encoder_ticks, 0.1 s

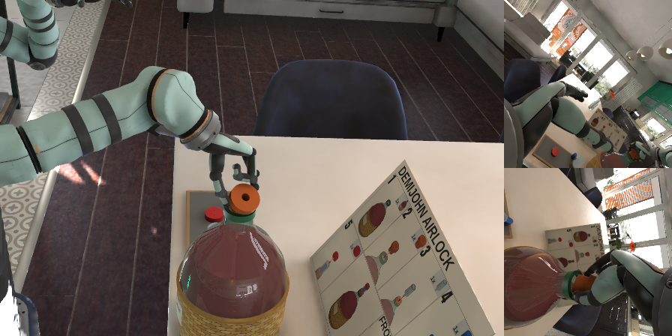R joints 66 90 -42 85 93 -74 18, 589 -519 317, 10 -41 -91, 98 20 2, 21, tips 12 16 104, 13 60 105, 5 38 52. L joints 57 24 -21 138 46 -90 153, 458 -14 449, 27 -96 2, -96 -27 5, 81, tips 13 10 103, 18 -89 104, 3 -89 105. Torso joints 208. Base. Camera 319 -1214 884, 31 76 -57, 94 -32 9
2800,3072,1568,3013,3109,1205,2249,21,12,16,104,13,60,105,5,38,52,2698,2323,1810,3618,2573,1021,3790,81,13,10,103,18,-89,104,3,-89,105,208,0,0,2048

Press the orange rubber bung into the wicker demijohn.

2799,3075,1568,3017,3109,1206,2251,2,13,27,102,14,47,102,5,38,52,2699,2323,1810,3620,2575,1018,3791,81,13,10,103,18,-89,104,3,-89,105,208,0,0,2048
